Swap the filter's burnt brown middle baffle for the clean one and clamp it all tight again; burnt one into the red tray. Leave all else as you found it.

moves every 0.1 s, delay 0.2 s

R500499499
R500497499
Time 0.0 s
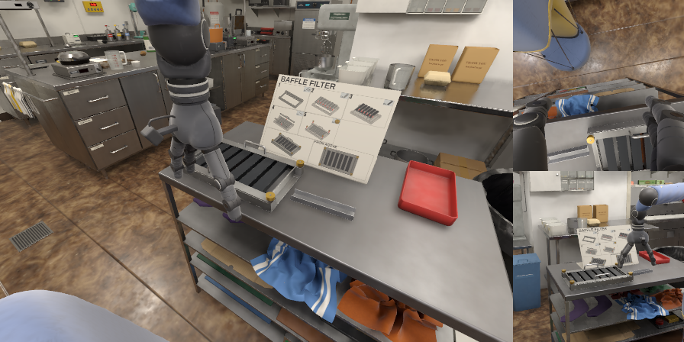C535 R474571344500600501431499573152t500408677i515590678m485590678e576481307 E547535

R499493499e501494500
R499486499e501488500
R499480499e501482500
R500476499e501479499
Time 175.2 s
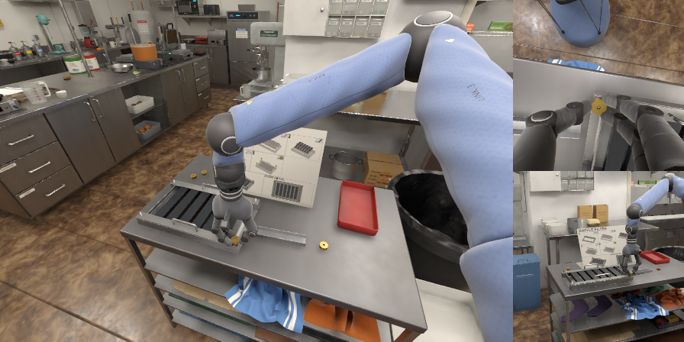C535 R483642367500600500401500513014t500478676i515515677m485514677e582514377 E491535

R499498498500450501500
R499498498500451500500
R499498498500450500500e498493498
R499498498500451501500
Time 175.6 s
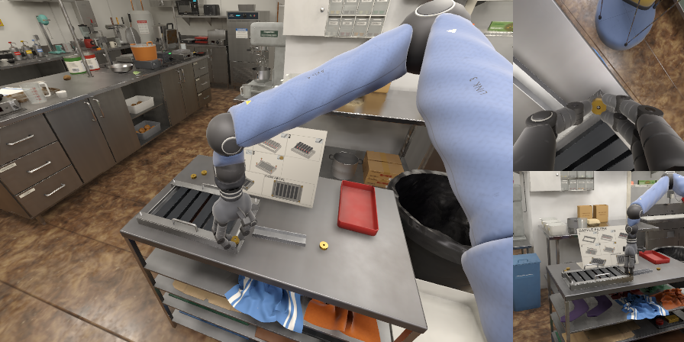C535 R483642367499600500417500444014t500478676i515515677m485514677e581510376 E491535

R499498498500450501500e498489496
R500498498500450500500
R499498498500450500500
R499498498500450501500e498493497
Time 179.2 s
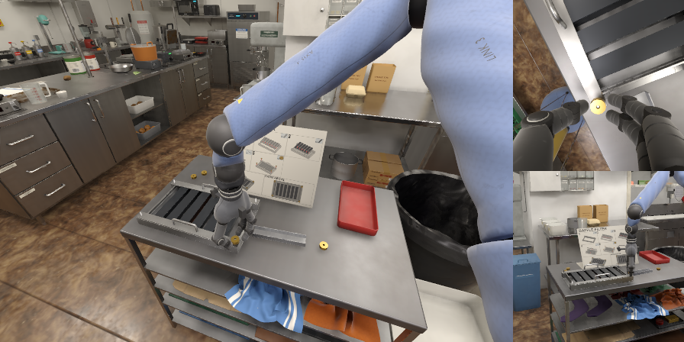C535 R483642367500600499582500557030t500473677i515526678m485525678e570491369 E491535

R499499499500551500500
R499498500501552500500
R500499499501552499500e508512505
R499500499500551499500
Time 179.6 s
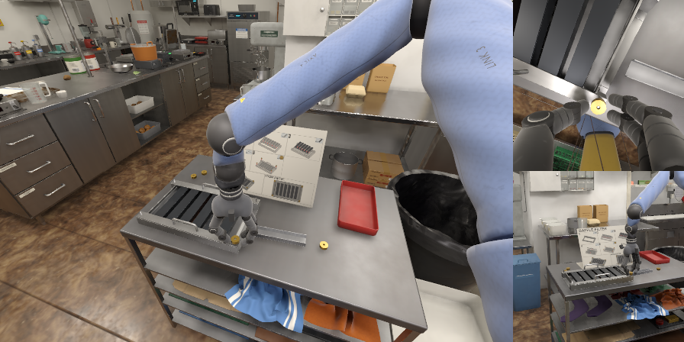C535 R483641367500600500599500486030t500473676i515526678m485526678e574496371 E491535

R499499499500551499500e507511505
R499499499500550500500
R499499498500549499500e506510504
R500500499500549499500
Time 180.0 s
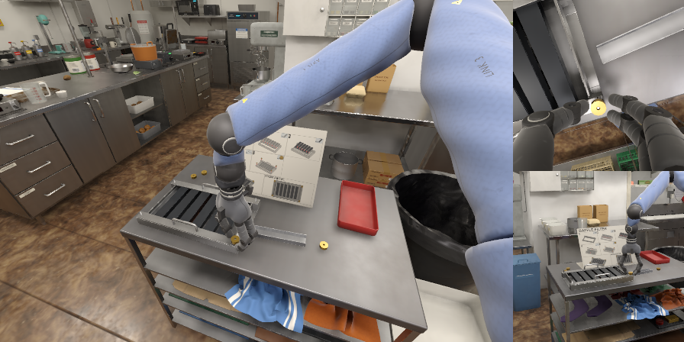C535 R483642367499600500564500423030t500473676i515526678m485526678e577501373 E491535

R498498499500549499500e505512504
R499499499500549499500e506511504
R499499499500549499500
R499499499501549500500e506511503
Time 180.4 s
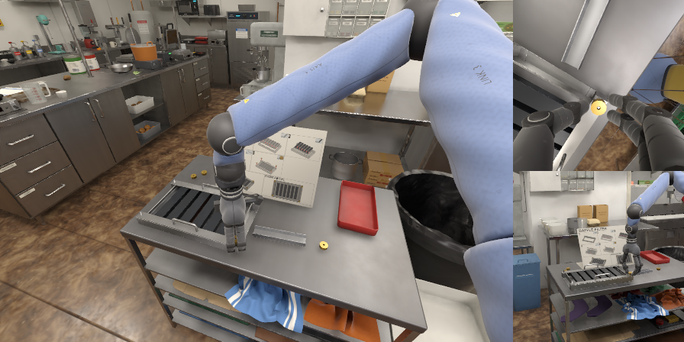C535 R483642367500600499498499400030t500473676i515526678m485526678e578505374 E491535

R499499498501549500500
R499499498500548499500e505510503
R499499499499548499500
R499499499500549499500e504510503
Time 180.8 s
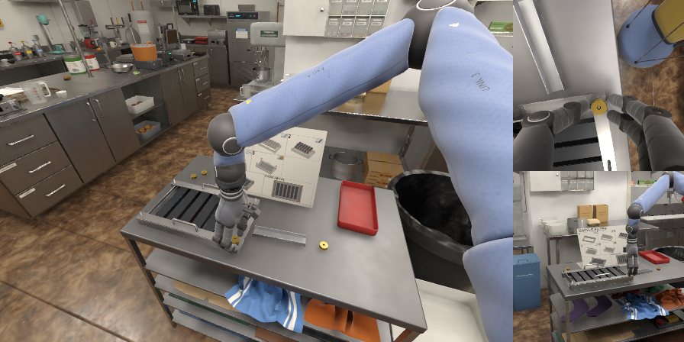C535 R483642367499600500434500425030t500473676i515526678m485526678e580509376 E491535

R499499498500549499500
R499499498500549499500e504509503
R499499499500549500500
R499499499501549500500e504509502
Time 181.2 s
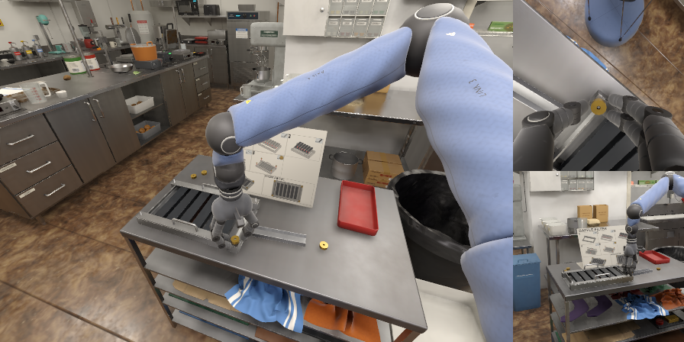C535 R483642367500600500401500486030t500473676i515526678m485526678e581512377 E491535

R500499499500549499500
R499499499500549499500e502508502
R499499499500549499500
R499499499500548499500
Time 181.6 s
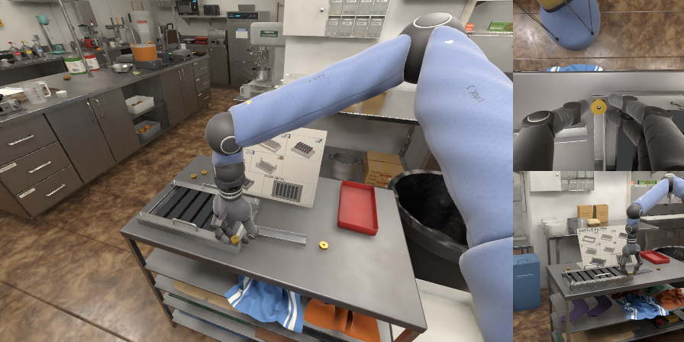C535 R483642367500600500416500555030t500473676i515526678m485526678e582516378 E491535

R499499499500535500500e505509502
R499499499501516500500
R499499498
hold
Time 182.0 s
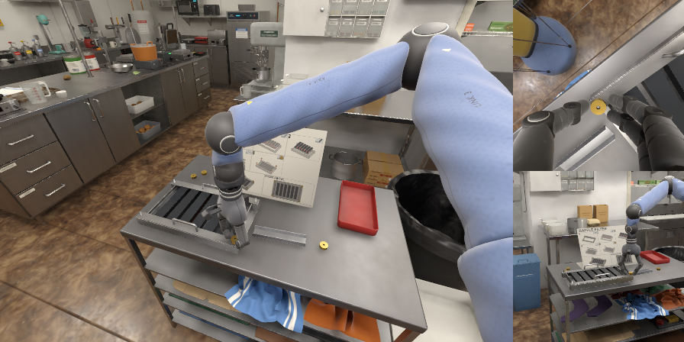C535 R483642367500600500452500588030t500473676i515526678m485526678e583518378 E491535

hold
hold
Rt500504500i500496500m500495500
R499499498499499500500
Rt500504500i500496500m500495500
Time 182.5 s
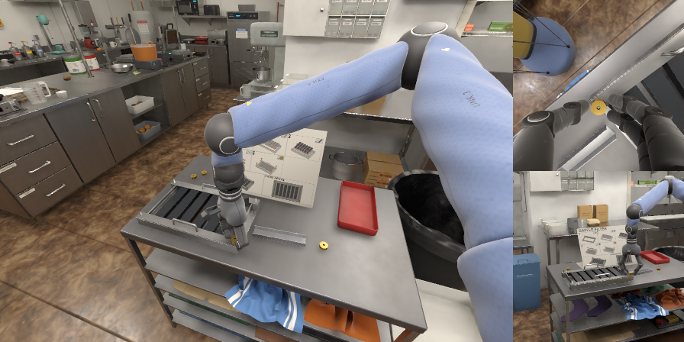C535 R483642367500600501452500588030t500473676i515526678m485526678e582518378 E491535

R499499499500499500500t500504500i500496500m500495500
R499499499500498500500t500499500i500496500m500495500
R499499499500497500500i500496500m500495500
R499499499500495500500i500496500m500499500
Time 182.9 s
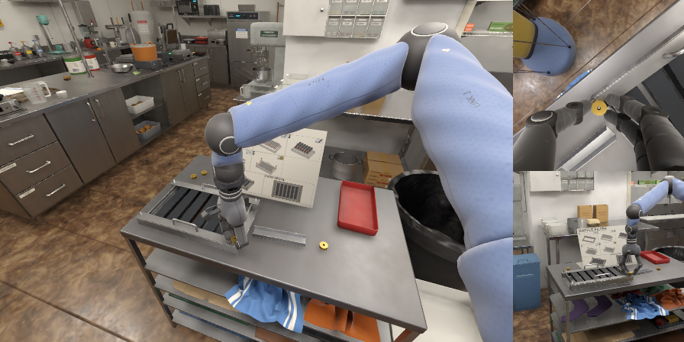C535 R483642367500600500450500587020t500477677i515520678m485519678e582519378 E491535

R499499499500491500500i500496500
R500499498500479500500i500496500
R500498498500466501500i500495500e501493497
R499498499500456501500t500501500i500499500m500498500
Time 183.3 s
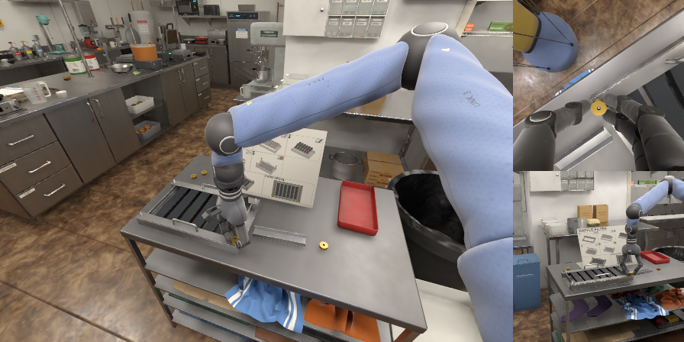C535 R483642367500600500437501578019t500475676i515516678m485518678e582518378 E491535

R499498499500452500500t500506498i500496498m500494498
R499499499500451500500t500510497i500493497m500491497e498494499
R499499498500450501500t500511496i500492496m500491496
R499498498500450501500i500492497m500491497e499491497
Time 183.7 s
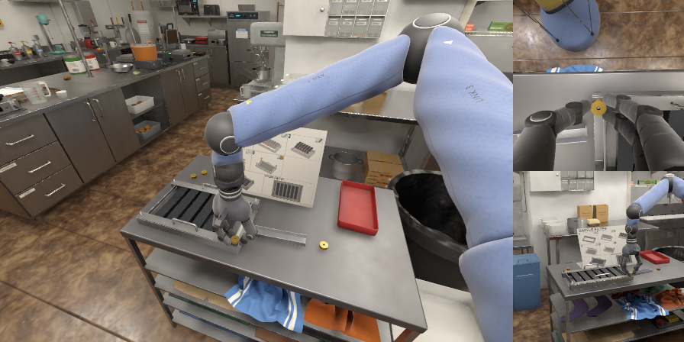C535 R483642367500600500405500531017t500477676i515515678m485517678e582515378 E491535

R500498499500450500500m500491497
R499498499500450500500t500510497
R499498498500450501500e499491497
R499498498500451501500
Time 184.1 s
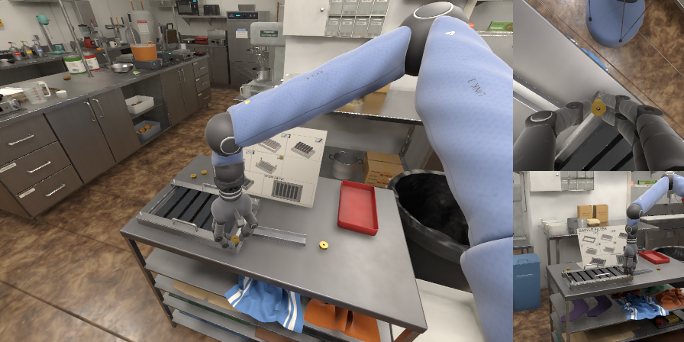C535 R483642367500600500408500460015t500478676i515514677m485516678e580511376 E491535

R499499498500451501500
R499499499500451500500e497492498
R499498499500450500500
R498498498500450501500
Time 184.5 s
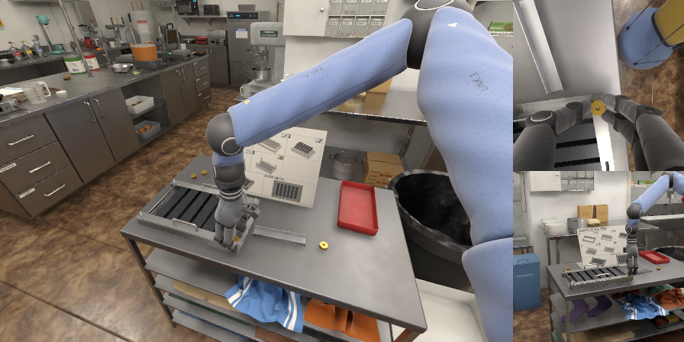C535 R483642367500600500465500406015t500477676i515514677m485516678e579506375 E491535

R498499498500450501500e499492497
R499499498500450501500
R498498498500451500500e497490497
R499499498500451500500
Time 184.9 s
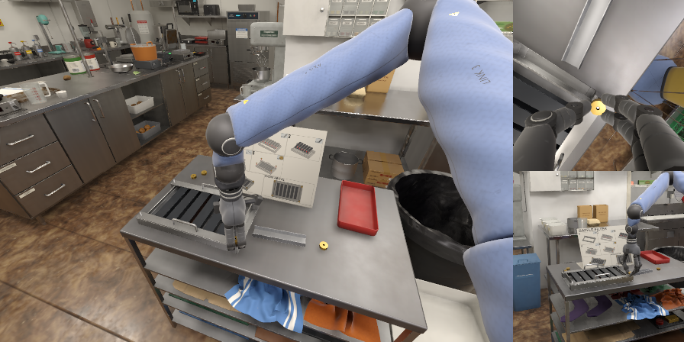C535 R483642367500600500536500407015t500477676i515514677m485515678e577502374 E491535

R498499498500450501500e497492497
R499498498500450501500
R499499498500450500500e495491497
R499499498500451500500
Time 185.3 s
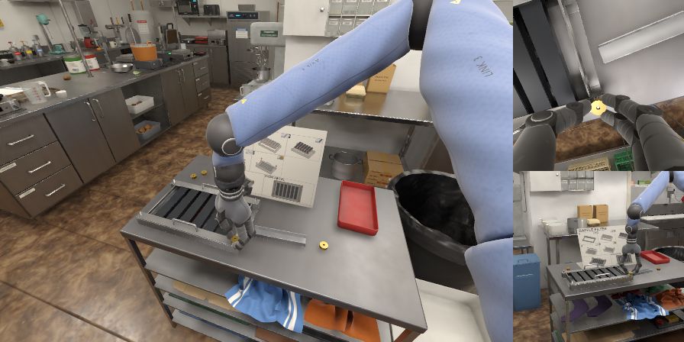C535 R483642367500600500589500454014t500477676i515514677m485515677e575498372 E491535

R499498497500451500500e496490496
R499499497500450501500
R499499497500450501500e495491496
R500498498500450500500
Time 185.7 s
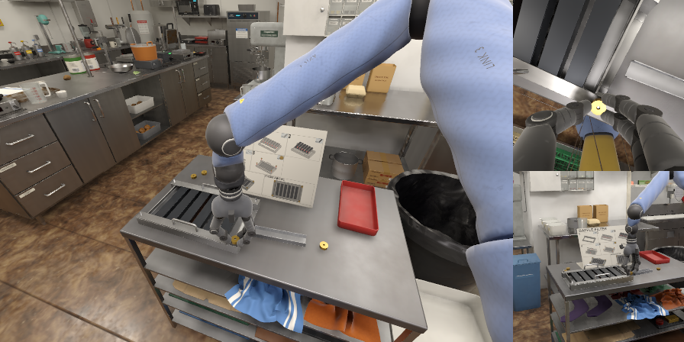C535 R483642367500600500597500523014t500478676i515515678m485515678e572494370 E491535

R500499498500451500500
R500499498499451500500e495492496
R500499498499450500500
R500499498500451500500
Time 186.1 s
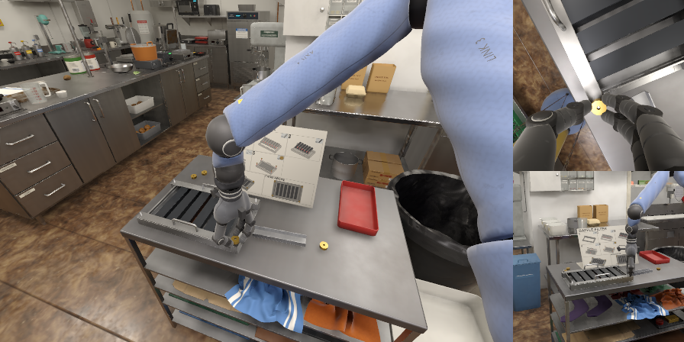C535 R483642367500600500557500582014t500478676i515515678m485515678e569489368 E491535

R500499498500451501500e494491495
R500499498500456501500
R500498498500474500500
hold
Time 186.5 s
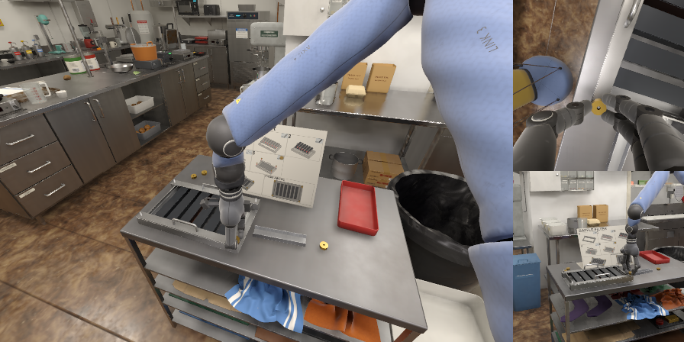C535 R483642367500600500492500600014t500478676i515515678m485515678e566484366 E491535

hold
R500499498500503500500i500493498m500493498
R500499498500509500500t500504499i500497499m500497499
R500499498500525500500t500499500i500501500m500501500
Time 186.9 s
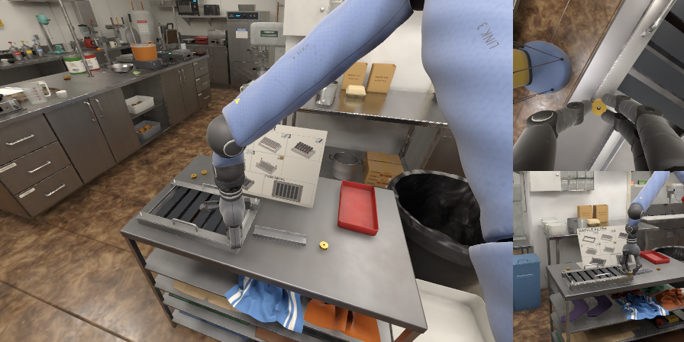C535 R483642367500600500485500599014t500478676i515515678m485515678e566484366 E491535

R500499499500542499500t500498500i500502500m500501500e508511506
R500499499499551499500t500497500i500503500m500502500
R499499499500552499500t500496500i500503500m500504500e509513507
R500500499500552499500t500495500i500509500m500508500e508512506
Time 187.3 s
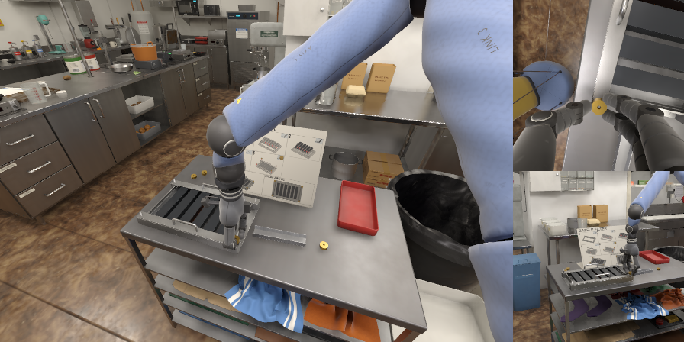C535 R483642367500600500535500594019t500476676i515517678m485517678e568487368 E491535

R499499499500551499500i500509500
R499499499500551500500t500499500i500506500
R499499499501552500500t500501500i500502500e509513506
R500499499501551499500
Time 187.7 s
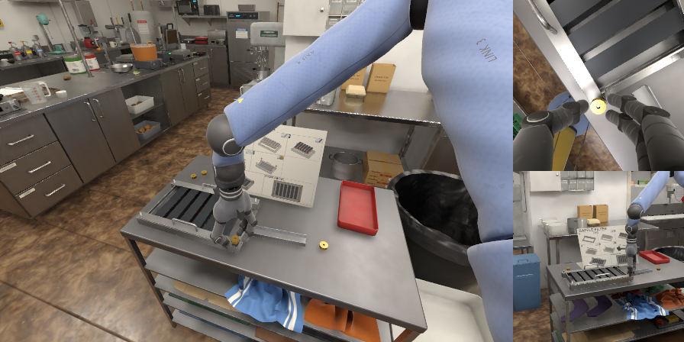C535 R483641367500600499584500554030t500472676i515525678m485524678e571491369 E491535

R498499499500550499500e505510504
R499500498500551499500
R499499499500551499500
R499498499500551499500e507512505
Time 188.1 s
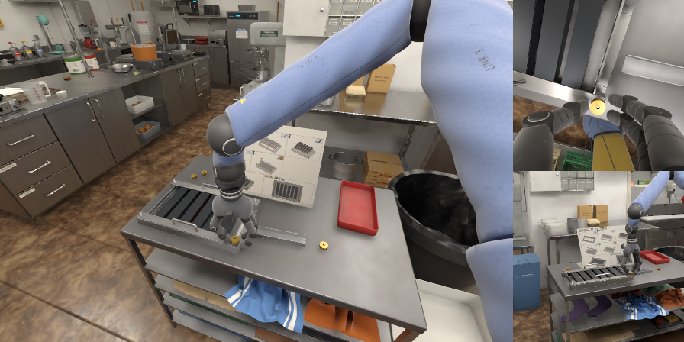C535 R483642367500600500596500473030t500473676i515526678m485525678e574496372 E491535

R499499499500551500500
R499499499501551499500e506512505
R500500499500551499500e505511504
R498499499500551499500
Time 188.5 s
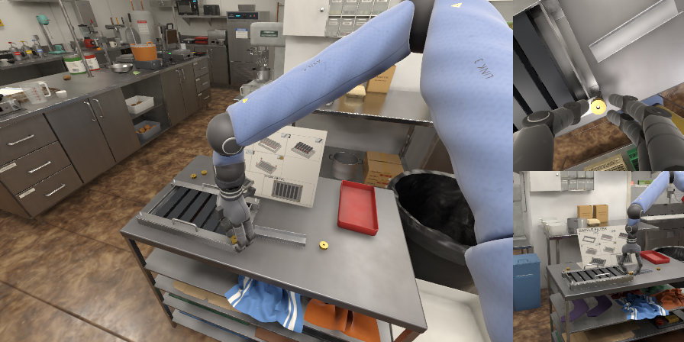C535 R483642367500600500553500415030t500473676i515526678m485525678e577502373 E491535

R499499499500550499500e506511504
R499499499500551499500
R499499499501551499500e507511504
R500499498501552499500
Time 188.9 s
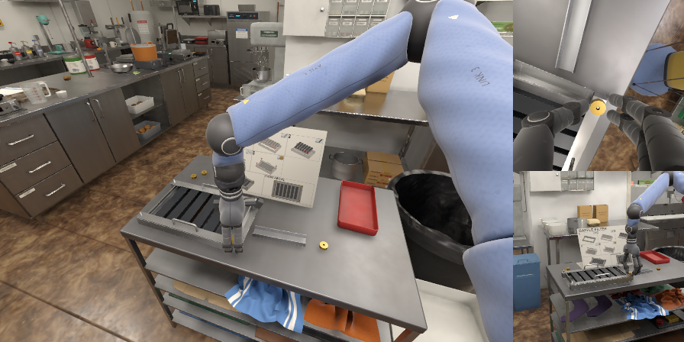C535 R483642367500600500483500402030t500473676i515526678m485525678e578506375 E491535

R499499498500551500500e505509502
R499499499500550500500
R499499499500550499500
R499499498500551499500e503511503
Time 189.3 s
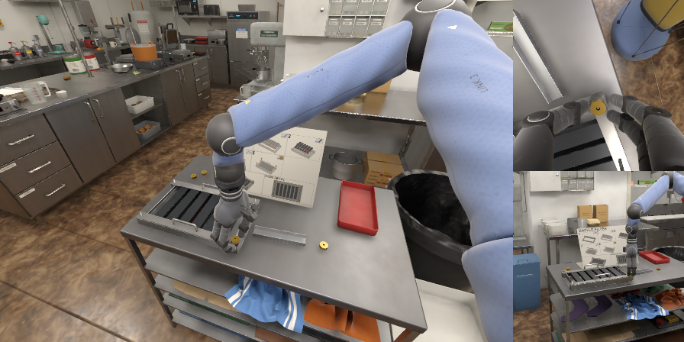C535 R483642367500600500421500439030t500473676i515526678m485525678e580509376 E491535

R499499499500551499500
R499499499500551500500
R499499499500538500500e505509502
R500499499500518500500
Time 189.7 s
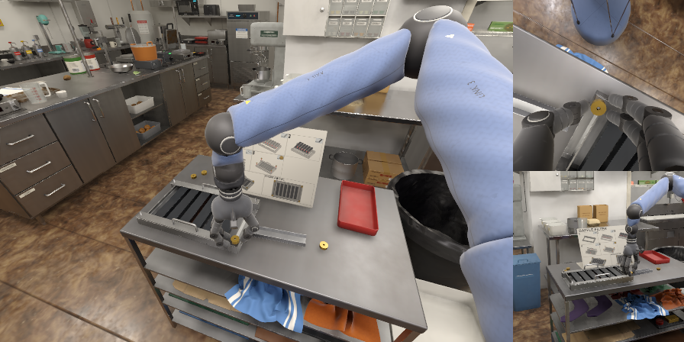C535 R483642367500600500400500509030t500473676i515526678m485525678e582514377 E491535

hold
R499499498
Ri500499500m500499500
R499499499t500504501i500495500m500495500
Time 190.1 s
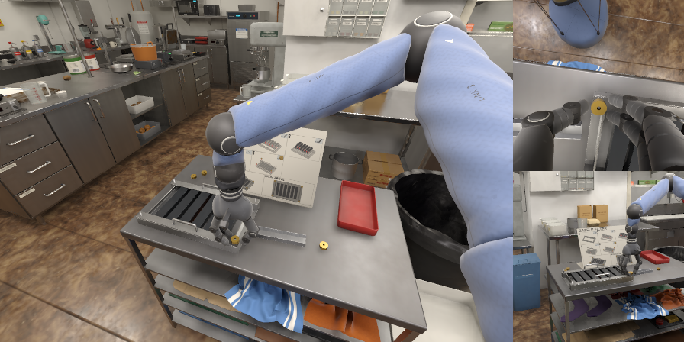C535 R483642367500600500403500525030t500473676i515526678m485525678e582514377 E491535

R500499501
R500499501500499499500t500504500i500495500m500494500
Rt500506500i500495500m500494500
R498498498500498500500t500506500i500495500m500494500
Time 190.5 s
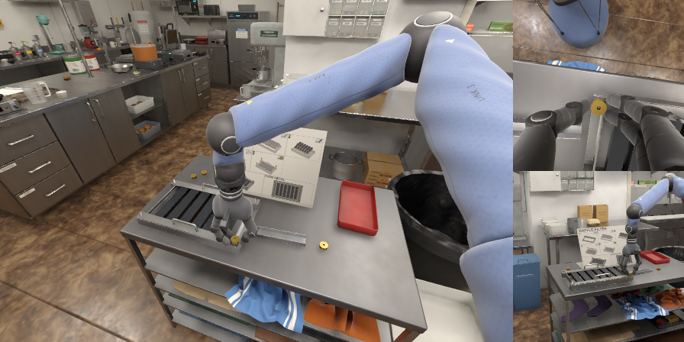C535 R483642367500600500403500524022t500477677i515522678m485521678e582514377 E491535

R499498498500498500500t500501500i500495500m500494500
R499499499500496500500i500494500m500494500
R499499499500494500500t500505498i500498499m500497499
R499499499500484500500t500511497i500496498m500495498
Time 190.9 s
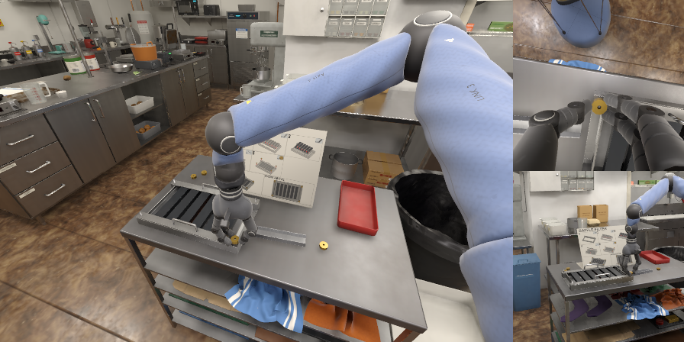C535 R483642367500600500402500521016t500478677i515517679m485515679e581514377 E491535

R499499499501470500500t500515495i500493497m500493497e500496499
R499499499501459501500t500515494i500491496m500492496
R499499499500453501500t500514495e498492497
R499498499500450500500
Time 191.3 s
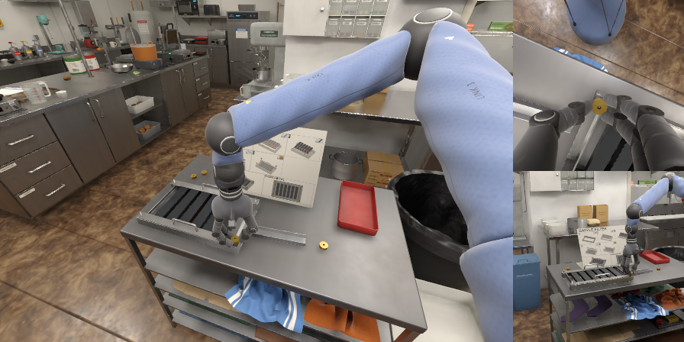C535 R483642367500600500400500490014t500480677i515517678m485515678e581513377 E491535

R498498498500450500500i500492497
R498498498500450500500e498492498
R499498498500449500500
R499498498500449501500e498489496
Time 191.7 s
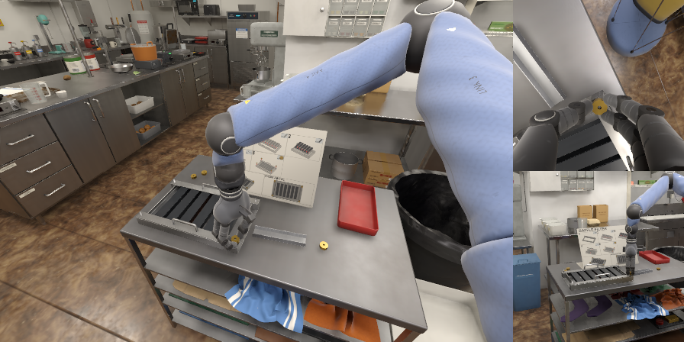C535 R483642367500600500438500422013t500480677i515517678m485515678e579508376 E491535

R499498498500449501500
R500498498500449500500
R500498498500449500500e497492497
R500498498500450500500
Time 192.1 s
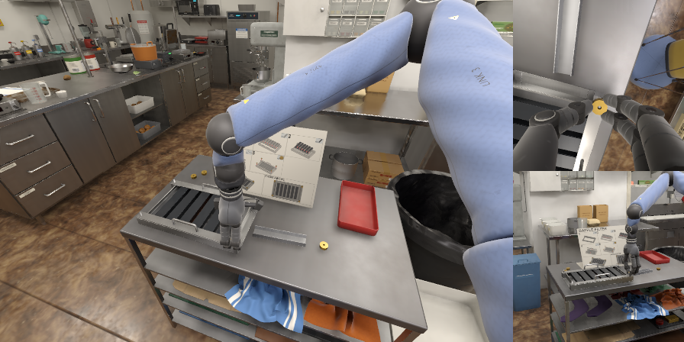C535 R483642367500600500507500400013t500480677i515517678m485515678e578504374 E491535

R500498498500450501500e498491496
R500498498500450501500
R501498499500449500500e496489496
R501499499500450500500
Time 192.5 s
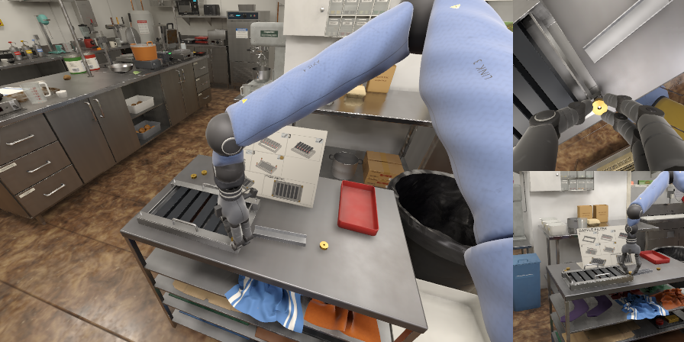C535 R482642367499600500565500424013t500480677i515517678m485515678e576501373 E491535

R501498499500450500500
R501498500500449500500e497491496
R501499500500449500500
R501498500500450500500e495490496
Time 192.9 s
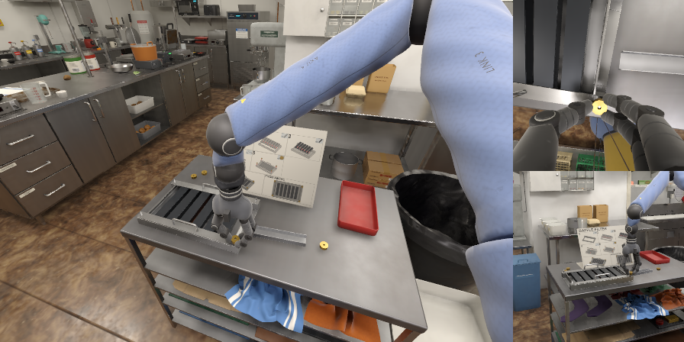C535 R482642367500600500600500497013t500480677i515516677m485515678e573495371 E491535

R501498500500449501500
R501498500500449501500e494487494
R501499501500449500500
R500499501501450500500
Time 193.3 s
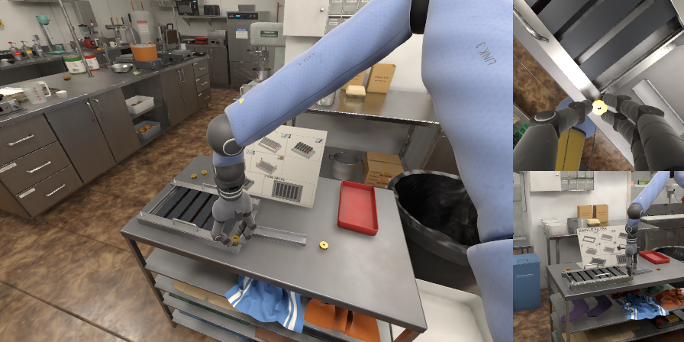C535 R483642367499600499576501564013t500480677i515516677m485515678e571491369 E491535

R500498501501450500500
R500498501500454500500e494490495
R500497501500462500500
R500496501500473500500
